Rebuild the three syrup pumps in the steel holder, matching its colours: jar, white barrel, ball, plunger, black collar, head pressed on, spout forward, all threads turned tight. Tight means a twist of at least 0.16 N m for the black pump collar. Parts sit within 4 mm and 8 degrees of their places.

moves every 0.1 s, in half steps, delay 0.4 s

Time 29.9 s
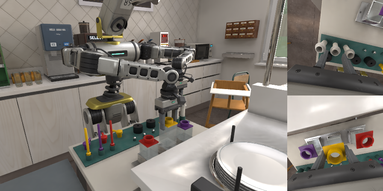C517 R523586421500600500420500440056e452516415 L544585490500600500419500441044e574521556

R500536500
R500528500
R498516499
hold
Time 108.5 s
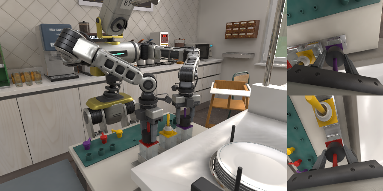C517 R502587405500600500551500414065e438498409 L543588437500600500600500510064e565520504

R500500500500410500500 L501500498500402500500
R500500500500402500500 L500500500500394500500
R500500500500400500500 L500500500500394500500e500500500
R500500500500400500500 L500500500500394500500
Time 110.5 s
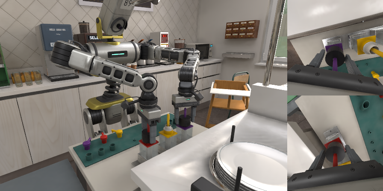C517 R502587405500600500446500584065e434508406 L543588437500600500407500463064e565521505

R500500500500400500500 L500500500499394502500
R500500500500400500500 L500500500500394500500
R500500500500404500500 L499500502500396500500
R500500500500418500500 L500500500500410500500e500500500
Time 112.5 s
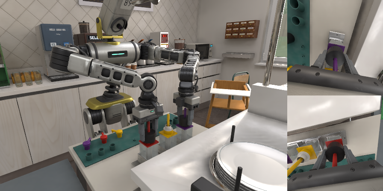C517 R502587405501600500415501447051e433510406 L543588437500600500548500412051e565523505

R501502498502600501500 L500502500500606500500
R500502500500600500500 L500502500500608500500
R500502500500600500500e502492501 L500500500500608500500
R500502500500600500500 L500500500500608500500
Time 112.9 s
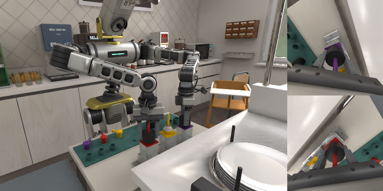C517 R502587405500600500402500520051e433510406 L543588437500600500468500405051e565522505

R502502501500600500500 L500502500500608500500e500492497
R500502500500598500500 L498502499500606500500
R501502498500598500500 L498502499500606500500
R501502498500598500500e503490502 L498502499500608500500
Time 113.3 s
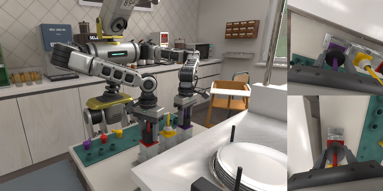C517 R501587405500600500434500575051e434508406 L543588437500600500415500448051e565522505

R503502500500600497500 L500502500500608500500
R503502500498600499500 L500502500500608500500e500494497
R501502498500600500500 L500502500500608500500
R501502498501600498500 L500502500502606501500
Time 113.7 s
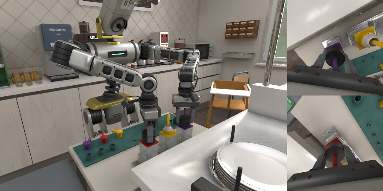C517 R501588405500600500510500599051e434507407 L543588437501600500406500534051e565521504

R501502498498600499500 L500502500502606501500
R500502500498600499500e506486505 L500502500500608500500e499496502
R501502498498600499500 L499502502500608500500
R501502498501600498500 L500502500500608500500
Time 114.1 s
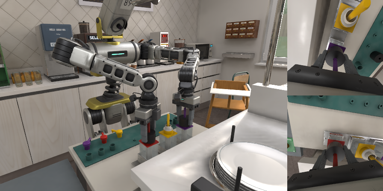C517 R501588405500600500568500573051e435505407 L543588437500600500450500587051e565520504

R501502498501600498500 L500502500500608500500
R501502498500600500500 L500502500502606501500e500494500
R501502498498600499500 L500502500500608500500
R501502498498598499500 L499502502500606500500
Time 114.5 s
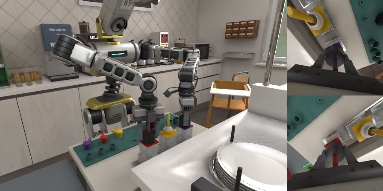C517 R501588405500600500600500498051e436503408 L543588437500600500536500593051e565520505

R501502498500588500500e508486506 L500502500500592500500
R504502501501568498500 L500502497500576500500
R503502500501540498500 L500502497500546500500
R501502498500518500500
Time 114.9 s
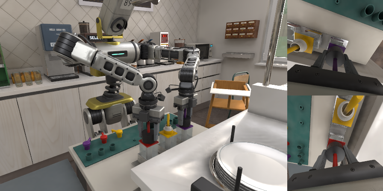C517 R501588405500600500575500433051e437501408 L543588437500600500591500542052e565520504

hold
L498500499500506500500
hold
R501502498500506500516 L498500499500506500517
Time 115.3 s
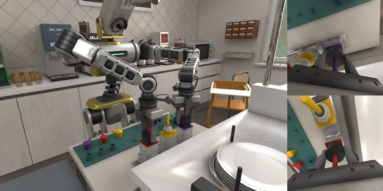C517 R502588406500600500552500414052e438499409 L544588437500600500599500510050e565520504

hold
hold
R500500500
hold
hold
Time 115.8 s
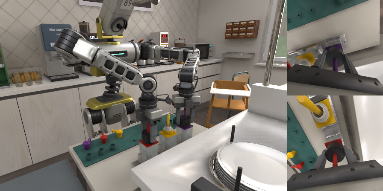C517 R502588405500600500551500414067e438499409 L543588437500600500600500509067e565520504

R500500500500496500500 L501500498500496500500
R500500500500474500500 L500500500500476500500
R500500500500448500500 L500500500500450500500e500498500
R500500500500424500500 L502502501500426500500
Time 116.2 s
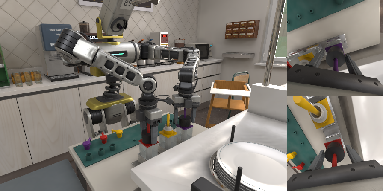C517 R502588405500600500549500413068e438499409 L543588437500600500600500508067e565520504

R500500500500408500500 L500500500500410500500e502496504
R500502500500398500500 L500500500500402500500
R500500500500396500500 L500500500500400500500
R500500500500396500500 L500500500500400500500
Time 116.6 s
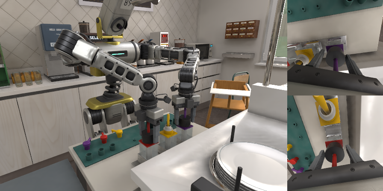C517 R502588405500600500576500435068e437500409 L543588437500600500592500540067e565520504

R500500500500398500500 L500500500500400500500e500498500
R498500499500398500500 L500502500500400500500
R500500500500398500500 L500500500500402500500
R500502500500396500500 L500500500500402500500
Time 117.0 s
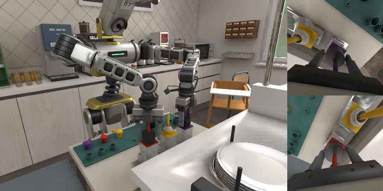C517 R502588405500600500599500515068e436504407 L543588437500600500532500595067e565520504

R500500500500396500500e498504499 L500500500500402500500e500498497
R500500500500398500500 L500500500500400500500
R502500501500398500500 L500500500500402500500
R500500500500396500500 L500502500502416501500
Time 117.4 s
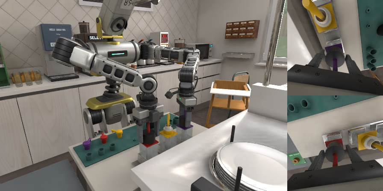C517 R502588405500600500568500573068e435506407 L543588437500600500469500595067e565521505

R500500500500396500500 L500498500502436501500
R499500502500396500500 L500490500500464500500
R500500500500400500500 L500480500
R500500500500416500500e498500499 L500464500e505478504
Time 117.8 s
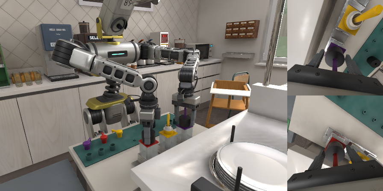C517 R502588405500600500498500600068e434507406 L543589437500600500415500553067e565521505

R498498499500434500500 L500452500e503472502
R500488500500462500500 L500442500e503468502
R500476500 L500438500500500500505
R500454500 L499444502
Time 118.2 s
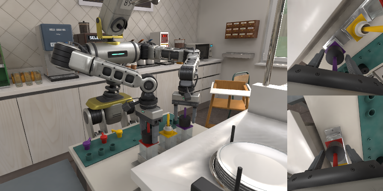C517 R502588405500600500429500570068e434509406 L543583437500600500408500539067e565519505

R500432500500500500500 L499456504500496500500
R500418500500498500500 L495480516500486500500
R499414502502496501500 L488498529500478500500
R491428508500488500500 L480514542500474500500
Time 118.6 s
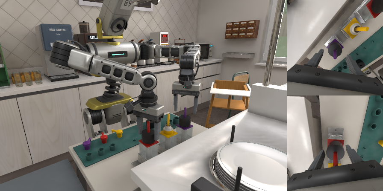C517 R502583405500600500422500562068e433506406 L543571437500600500408500539072e566513506

R479450514500478500500 L474524553502470501500
R463476525500474500500 L468532561502468501500
R451500533500472500487e455488493 L464536563500468500500e513510535
R440522545500470500500e451496492 L461538563500468500500e511510531
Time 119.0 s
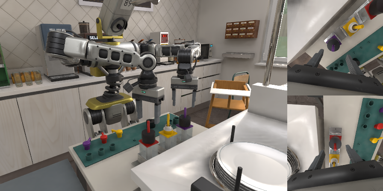C517 R500564406501600499417501556068e429498406 L540571444500600500403500523072e568512510

R432538548502468501500e446508491 L459540562500468500500e508514529
R431548550502468501500e451516492 L456542560502466501500
R432552548500466500500 L451540556502466501500
R432554548500466500500 L450540555500464500500
